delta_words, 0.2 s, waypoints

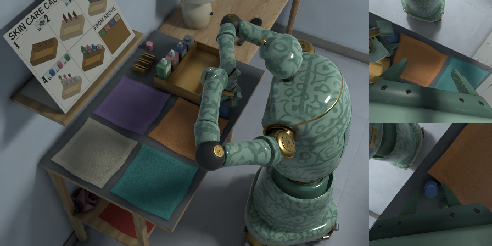R 183 1445 1181, 1 100 -1, -89 1 -45, 56. L 110 1294 1017, 0 100 0, -31 0 -95, 110. Base. Camera 1481, 1 79 61, 100 -1 0

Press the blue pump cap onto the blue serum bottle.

R down 12 tipaway 0 L right 0 B500500500
